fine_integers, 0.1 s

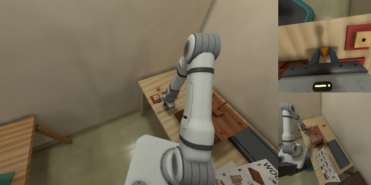R 471 68 21, 0 0 -100, 80 59 0, 31. Base. Camera -5 169 819, 57 15 -81, 26 -97 0
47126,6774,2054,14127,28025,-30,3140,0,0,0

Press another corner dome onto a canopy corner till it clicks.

47116,6773,2058,14131,28021,-28,0,12,0,0
